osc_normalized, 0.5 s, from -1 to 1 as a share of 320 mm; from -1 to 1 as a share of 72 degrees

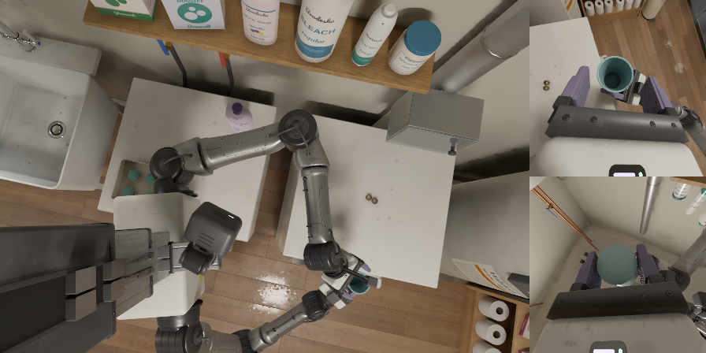R 553 -131 248, 65 55 53, -64 77 0, 54. L 531 -118 348, 58 -49 -65, -65 -76 0, 80. Base. Camera 287 65 1319, 2 13 -99, 100 -7 1

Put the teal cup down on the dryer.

[0.000, 0.000, 0.000, 0.000, 0.000, 0.000, -0.07, 0.061, -0.047, -0.111, -0.006, 0.002, 0.001, -0.70, 0.000, 0.000, 0.000]
